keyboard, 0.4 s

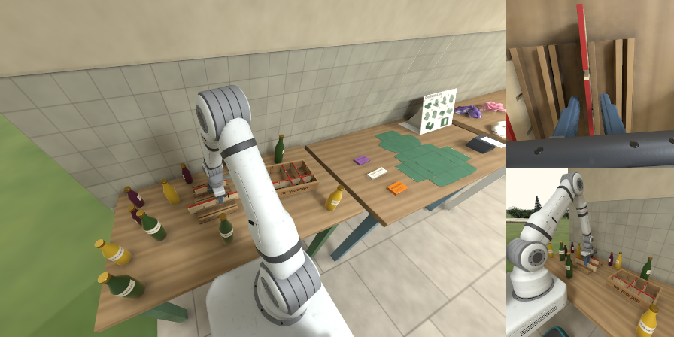R -165 712 495, 0 100 0, 39 0 -92, 26. Base. Camera 769, 0 71 71, 100 0 0

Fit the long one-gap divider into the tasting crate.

> s1 x26
